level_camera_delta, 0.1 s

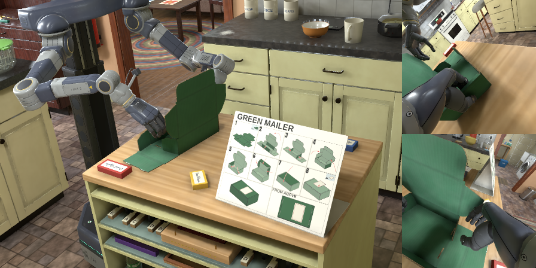R -227 761 1540, 21 92 33, 79 4 -62, 36, tips 15 21 124, 21 72 125, 4 72 125, -12 73 121, -27 75 109. L -82 849 1768, -5 100 -3, 82 6 57, 3, tips 18 -35 124, 24 -54 126, 4 -51 125, -11 -48 120, -28 -48 109. Base. Camera 885, -4 46 89, 100 9 0

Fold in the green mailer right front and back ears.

R499503496501500501501t500501500i500500500m500501500r500500500l500500500 L499504499500504500497t497460477i495523488m501508496r501505497l500500500 B500500500
